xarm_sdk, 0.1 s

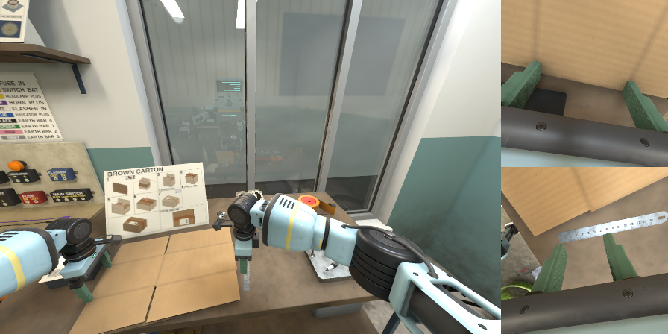R 583 -41 74, 0 2 -100, 99 -13 0, 46. L 621 432 19, 0 -2 -100, -99 -11 0, 100. Base. Head -7 23. Camera 203 -14 569, 91 -12 -39, -13 -99 0
right.set_servo_cartesian([582.8, -40.7, 74.2, 179.9, -1.1, 82.7])
right.set_gripper_position(353)
left.set_servo_cartesian([621.0, 431.9, 19.1, -180.0, -1.4, -83.9])
left.set_gripper_position(773)
base.move(0.0, 0.0, 0.0)
head.move(-7.4, 23.1)

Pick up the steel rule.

right.set_servo_cartesian([582.8, -40.7, 66.2, 180.0, -1.0, 82.7])
left.set_servo_cartesian([620.1, 438.3, 7.3, -179.6, -0.4, -83.6])
head.move(-7.3, 23.1)
